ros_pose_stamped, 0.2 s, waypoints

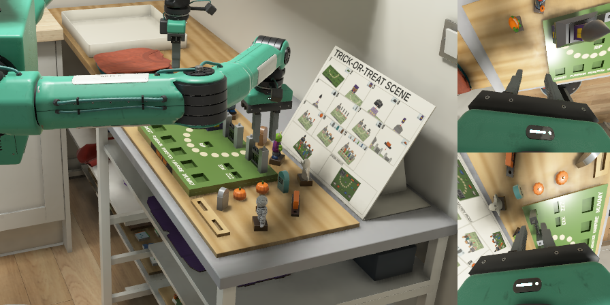R 673 24 926, 1 0 -100, -98 -18 -1, 30. L 497 388 984, 0 0 -100, -13 -99 0, 48. Base. Camera 294 -1576 1709, 16 88 -45, 99 -16 5
right_pose: {position: {x: 0.6732, y: 0.0240, z: 0.9264}, orientation: {x: -0.769, y: 0.639, z: -0.001, w: 0.003}}
right_gripper: {position: 0.0301}
left_pose: {position: {x: 0.4967, y: 0.3876, z: 0.9841}, orientation: {x: 0.998, y: -0.063, z: 0.000, w: 0.000}}
left_gripper: {position: 0.0481}
base: {forward: 0.0000, left: 0.0000, turn_left: 0.000}

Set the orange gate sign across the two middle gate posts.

right_pose: {position: {x: 0.6923, y: -0.0268, z: 0.9234}, orientation: {x: -0.715, y: 0.699, z: -0.001, w: 0.002}}
left_pose: {position: {x: 0.4969, y: 0.3872, z: 0.9841}, orientation: {x: 0.998, y: -0.064, z: -0.001, w: 0.000}}
base: {forward: 0.0002, left: 0.0000, turn_left: 0.000}
